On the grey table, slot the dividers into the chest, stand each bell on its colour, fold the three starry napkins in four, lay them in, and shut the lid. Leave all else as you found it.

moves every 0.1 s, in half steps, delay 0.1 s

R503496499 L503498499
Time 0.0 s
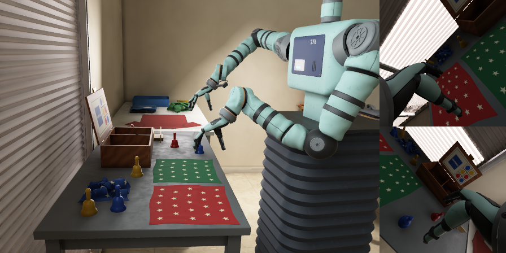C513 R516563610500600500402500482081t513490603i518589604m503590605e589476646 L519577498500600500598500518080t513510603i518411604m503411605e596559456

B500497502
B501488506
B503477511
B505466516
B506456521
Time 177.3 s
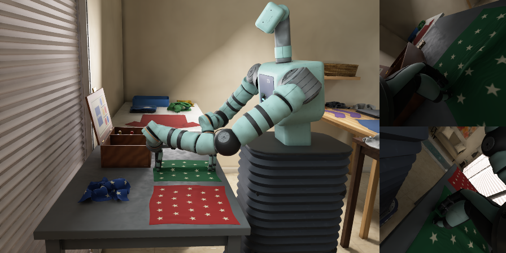C513 R526614546500600501504501400016t512523605i517553605m503550605e544581638 L471614543500600500504500400015t513477605i518449606m504448605e533568487

Rt500506500i500496500m500495500 Lt500495500i500506500m500505500
R501500498t501506500i500496500m500495500 L503502499t500495500i500507499m500505500
Rt501507499i500496500m500494500 Lt500494500i500507499m500505500
R501502498t501507499i500495500m500494499 Lt500494500i500507498m500505500
R502502501t500506499i500495500m500495499 Lt500498500m500505500
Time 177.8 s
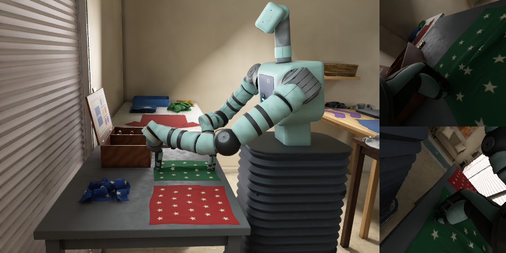C513 R526614546500600501504501400002t512530605i517547605m503542606e544581637 L471614543500600500504500400002t513471605i518457606m504455606e533568487

Rt500501500i500495500 L503502499t500498499i499503499m500506499
Ri500494499 Lt500491498i499504499m500503499
Ri500493498 Lt501483495i498508497m500504497
Rt501511497m501496499 Lt502476491i498513494m500505496
Rt502519494i499490496m501494497 Lt502475490i498515494m501507496
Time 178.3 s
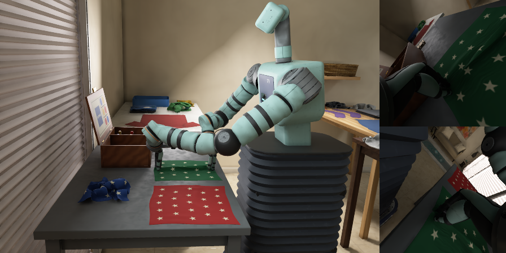C513 R526614546500600500504500400000t512529605i518542605m503540606e544581638 L471614543500600500504500400001t513471606i518458606m503458606e533568487

Rt503524490i498487494m501492496
R502500501t503524491 L501502498t502476490
Rm502492496
R500502500t503523491
Rt503523491 L502502501
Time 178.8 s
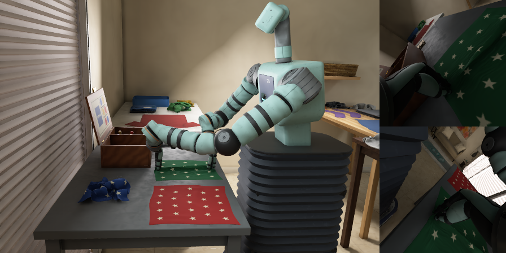C513 R526614546500600500504500400000t512532605i520539605m502540606e544581638 L471614543500600500504500400000t513469605i519460605m505459605e533568487

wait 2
Ri496489495 Lm499506497
hold
Rt503523490
R502500501i499487494
hold
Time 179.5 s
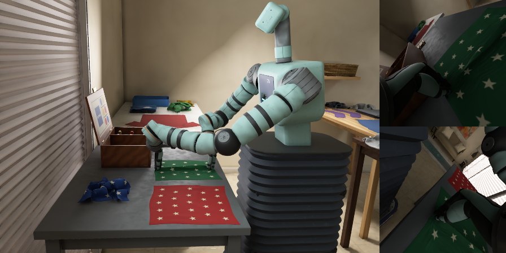C513 R526614546500600500504500400000t511532605i516540605m502540606e544581638 L471614543500600500504500400000t512469605i519460605m503460604e533568487

R502502501
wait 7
R500500500
hold
hold
hold
R502490501500498500500 L503492499
R502478501 L502480501
R501464503498500499500 L501464503t503478491
R502452507 L503452505
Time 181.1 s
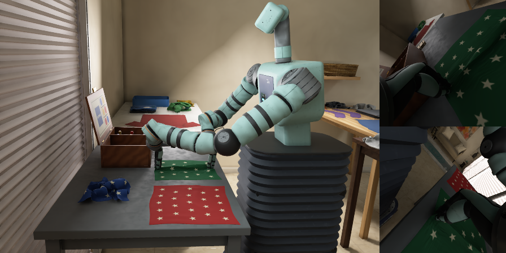C513 R526612546500600500505500400000t511533605i517540605m502540606e543580638 L471612543500600500504500400000t512468605i519460605m503460604e533568486

R504448514500498500500 L503448511
R502450520 L502450520499498502500
R501452525500498500500 L502452526
R501454532 L502454528500498500500
R503456532501498498500e491474529 L502454528
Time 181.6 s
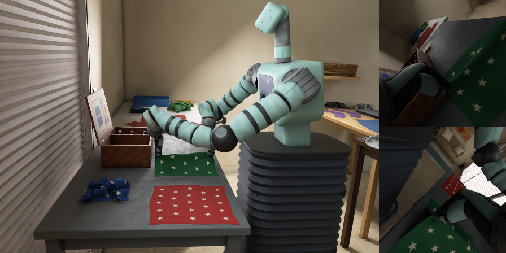C513 R526598551500600500506500400000t511533605i517540605m502540606e537571644 L471598548499600500506500400000t511467605i519460605m503460604e529563486

R501458532e494476527 L503454530502498501500
R500460534500498500500 L502458534
R501462538500496500500 L501462536501498498500
R502468542 L502468540
R500474546 L501474544
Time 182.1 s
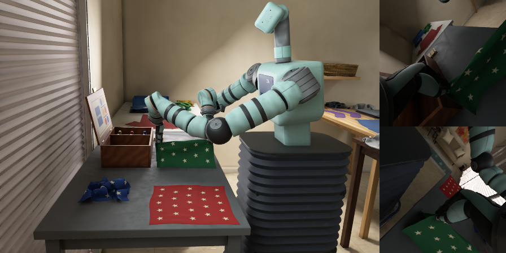C513 R526587562500600499508500400000t511533605i517540605m502540606e536563654 L471587558500600500507500400000t511467605i519460605m503460604e525557492

R499482550 L500480548501500503500
R499490550 L499486550
R499492552e533484544 L500490548
R499492552 L500492548
R500494546 L501492544
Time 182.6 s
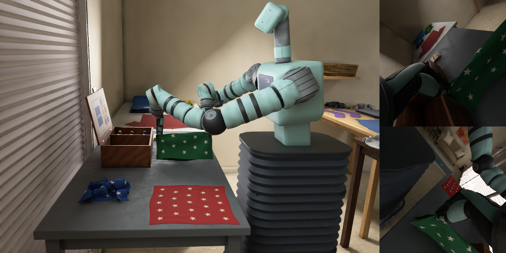C513 R525584576500600499508499400000t511533605i517540605m502540606e544557667 L470584572500600500507500400000t511467605i519460605m503460604e523552503

R501496538 L501492538
R500496527 L500494527
R499496516 L502496515
R500498506 L503496505
hold
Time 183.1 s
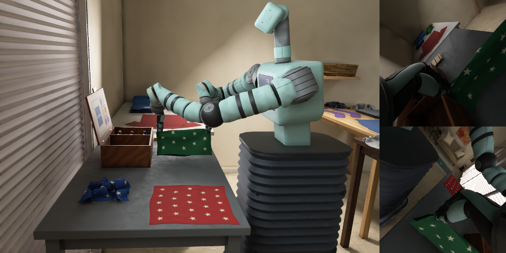C513 R525583584500600499508499400000t511533605i517540605m502540606e549553672 L469583580500600500507500400000t511467605i519460605m503460604e523549509

hold
hold
R503496499
hold
hold
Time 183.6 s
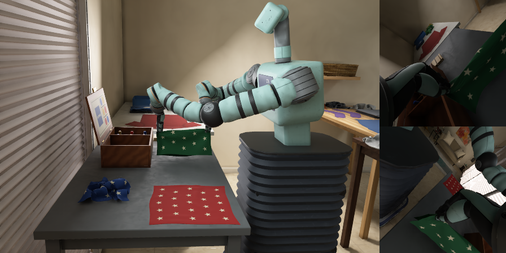C513 R525583585500600500508500400000t511533605i517540605m502540606e549553673 L469583580499600500507500400000t511467605i519460605m503460604e523549509

hold
hold
hold
R503498497
L503496497
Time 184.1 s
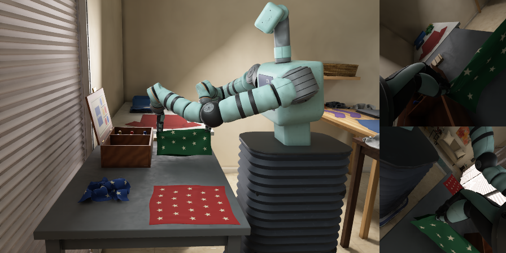C513 R525583585500600500508500400000t511533605i517540605m502540606e549553673 L469583580499600500507501400000t511467605i519460605m503460604e523549509

hold
hold
hold
hold
hold
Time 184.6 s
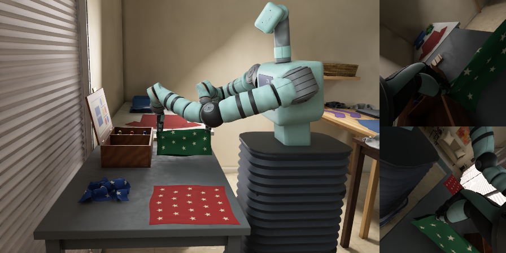C513 R525583585500600500508500400000t511533605i517540605m502540606e549553673 L469583580499600500507500400000t511467605i519460605m503460604e523550509

R502502492502500501500 L504502495
R504508489504500501500 L504508489503500499500
R503514482506502500500 L503514482504500499500
R505518478506502500500 L505518478506498500500
R504520474508500502500 L503520476508498500500
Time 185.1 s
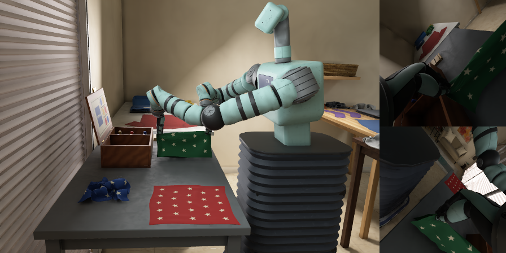C513 R525587581500600504507504400000t511533605i517540605m502540606e546556669 L470587577500600503508503400000t511467605i519460605m503460604e524553505

R504520472510500503500 L504520472508500500500
R504518472510500501500 L504520472508500500500
R504518472508500500500 L505520470508500500500
R503518471506500502500e483522466 L505518470508500500500
R504518472508500502500e483522466 L504518472508500500500
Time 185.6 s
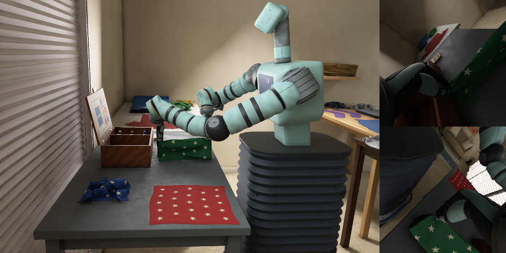C513 R526593575499599511507511401000t511533605i517540605m502540606e541559662 L470592571499599510508511401000t511467605i519460605m503460604e527559500

R504518472508500500500e482518465 L504518472508500500500
R505518470508500500500t504523491 L504518472508500500500
R505518470508500502500 L504518472508500500500
R504518472506500502500 L505518470506500500500
R504518472506500500500 L504518472506500500500
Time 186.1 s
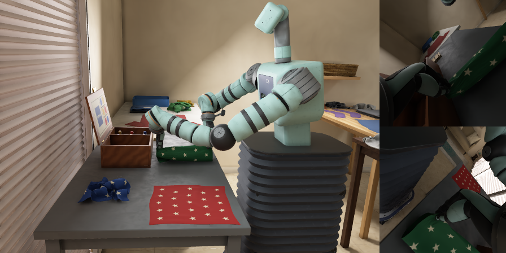C513 R526599567499598519507519402000t511533605i517540605m502540606e536564653 L471598563499598518508518402000t511467605i519460605m503460604e531566494

R504518472508500500500 L504518472508500500500
R504518474508500502500 L504518472508500500500
R503518471508500502500 L504518472508500502500
R504518472508500500500 L504518472508500502500
R504518472506500500500 L507520471508500500500
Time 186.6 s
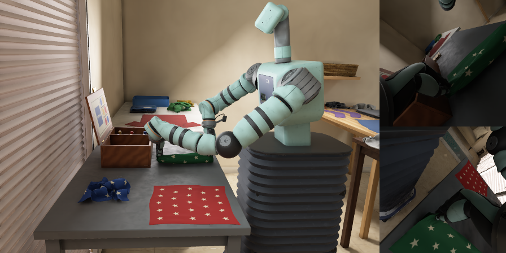C513 R527605559498596527507527404000t511533605i517540605m501540606e531568641 L471605555498596526508526404000t511467605i519460605m503460604e536572488

R504518472506500502500 L506520473508500500500
R504518472508500502500 L504518472506500500500
R504518474508500500500 L504516472506500500500
R504516474506500500500e499512464 L504518474508500500500
R504514474504500501500 L503512476
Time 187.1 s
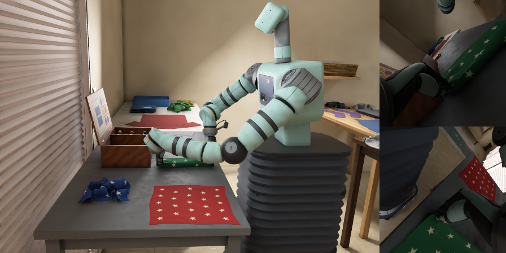C513 R527610553498594533507533406000t511533605i517540605m501540606e529569633 L472610548498595533508533406000t511467605i519460605m503460605e539574485

R503508476 L505508478
R503504484 L503504482
R503502490 L502502488
hold
R503498499
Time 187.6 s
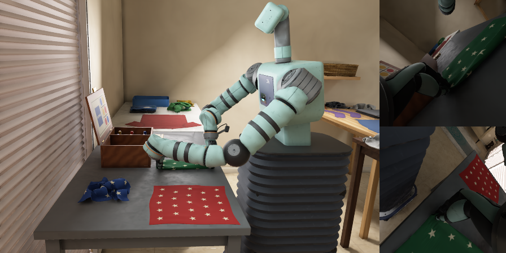C513 R528613548498594534507534406000t511533605i517540605m501540606e529571627 L472613544498594534508534406000t511466605i519460605m503460605e541576483

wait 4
R501496503
L501496503
R501498503
hold
hold
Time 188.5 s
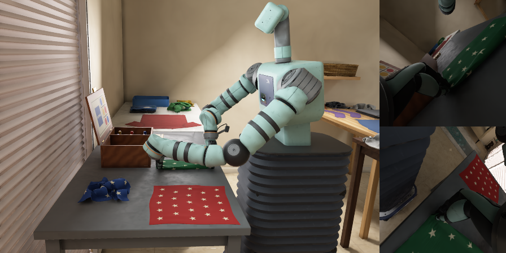C513 R528613548498594534507534406000t511533605i517540605m501540606e530571627 L472613544498594534508534406000t511466605i519460605m503460605e541575483

hold
R503486499498500499500 L504488499496500501500
R503474499494500500500 L504476499494500500500
R504464499490500499500 L504462499490500499500
R504454499486500498500 L504454499485500500500
R504448499484500499500 L504450499484502499500
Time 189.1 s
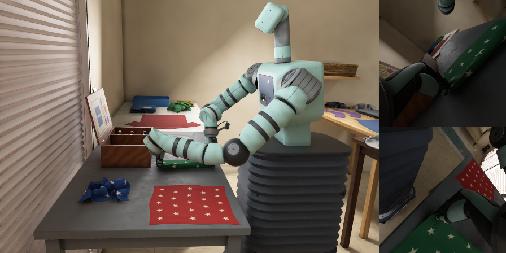C513 R528608548498595530507530405000t511533605i517540605m501540606e529570628 L473608544498596529508529405000t511466605i519460605m503460605e540574481

R504446499484500499500 L504446499484502499500
R504448499484500499500e500494515 L505446497485500500500
R505448497484500499500e502496513 L504446499485500500500
R505448497484500499500e498492512 L504446499484500499500
R504448499484500499500e498492512 L504448499484500497500
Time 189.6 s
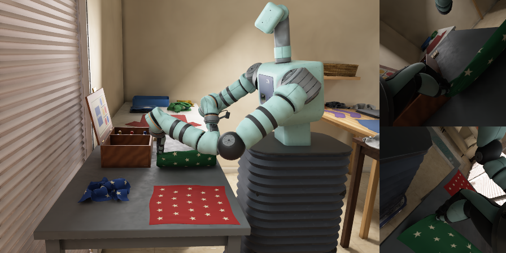C513 R529593547499599512507512401000t511533605i517540605m502540606e528567634 L473593543498599512508512401000t511466604i519460605m503459605e533565476

R504452499486500498500 L504452499486500498500
R503460499488500498500 L504458499488502498500
R503470499492500500500 L504468499492502500500
R503480499494500500500 L504478499494500500500
R504490499 L503488499
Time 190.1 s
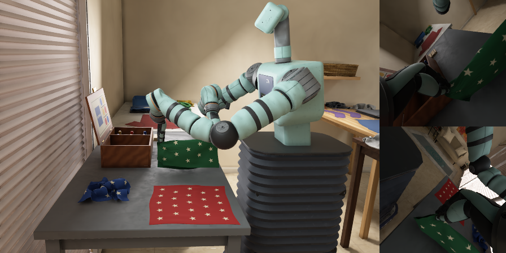C513 R529583546500600502507502400000t511533605i517540605m502540606e527565636 L474583542500600501507501400000t511466604i519460605m503459605e529558475

hold
R502496501
hold
hold
hold
